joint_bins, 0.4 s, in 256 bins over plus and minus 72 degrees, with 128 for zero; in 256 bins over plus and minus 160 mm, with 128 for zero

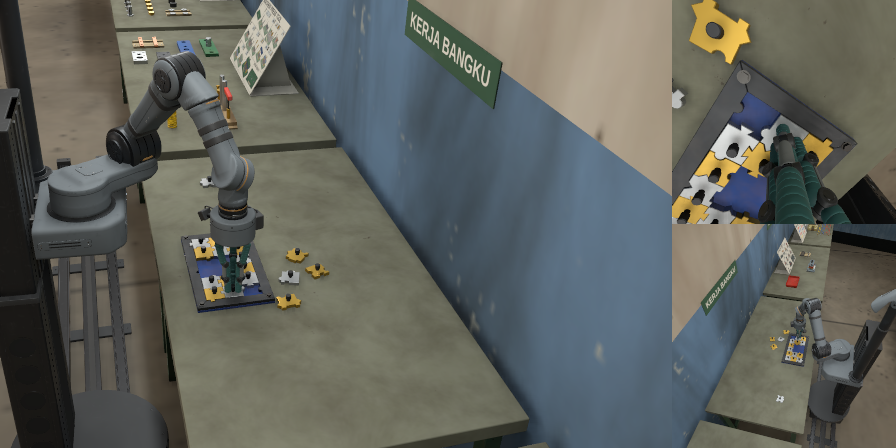R joints -36 89 32 113 -11 41 -56, 390 -182 26, -1 1 -100, -14 -99 -1, 12. Torso joints 756. Base. Camera 218 -1612 1074, 24 82 -52, 97 -24 6

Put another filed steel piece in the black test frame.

128 128 128 128 128 128 128 58 128 128 128 128
